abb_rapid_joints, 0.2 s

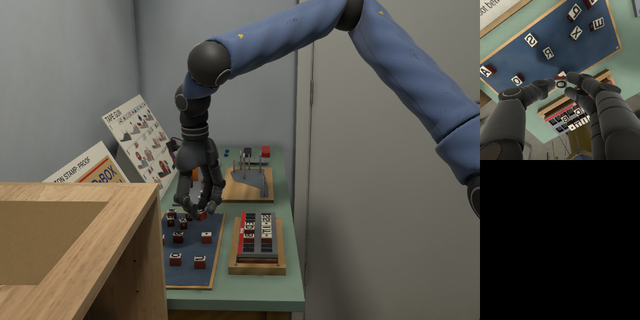R joints -17 135 12 106 -72 34 -89, 631 -588 103, -5 -9 -99, -85 -52 9, 17, tips 0 -20 176, 15 20 178, -15 20 178. Torso joints 382. Base. Camera 875 383 523, -32 -90 -29, -94 34 -1
MoveAbsJ [-17.0,134.7,12.3,106.3,-72.4,34.1,-89.2], vmax, fine, tool0;
g_MoveTo 17.0;
Set_thumb [0.0,-19.6,176.1];
Set_index [15.2,20.0,178.1];
Set_middle [-15.2,19.8,177.7];
Set_torso [381.9];
Set_base [0.0,0.0,0.0];

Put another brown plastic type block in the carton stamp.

MoveAbsJ [-15.2,134.7,14.0,112.7,-73.9,35.8,-69.3], vmax, fine, tool0;
g_MoveTo 2.5;
Set_thumb [0.0,-13.0,174.3];
Set_index [15.2,13.0,176.0];
Set_middle [-15.2,15.4,176.5];
Set_torso [383.1];
Set_base [0.0,-0.1,0.0];
